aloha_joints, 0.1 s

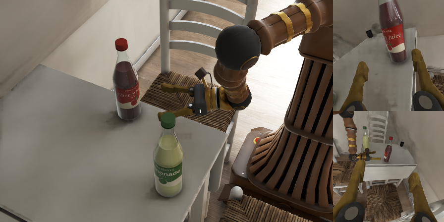R joints 128 37 51 125 90 -8 21, 417 29 1144, 22 92 -33, 96 -26 -7, 100. L joints 91 58 16 116 150 -94 -28, 422 456 863, 91 39 -16, 39 -92 -1, 100. Torso joints 424. Camera 49 1150 1684, 32 -60 -74, -89 -46 -1
[1.593, 1.007, 0.288, 2.029, 2.626, -1.646, -0.492, 1.00, 2.240, 0.638, 0.888, 2.180, 1.564, -0.146, 0.373, 1.00, 0.424]

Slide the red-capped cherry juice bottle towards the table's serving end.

[1.563, 0.941, 0.339, 1.964, 2.645, -1.618, -0.481, 1.00, 2.239, 0.637, 0.888, 2.179, 1.564, -0.147, 0.375, 1.00, 0.424]
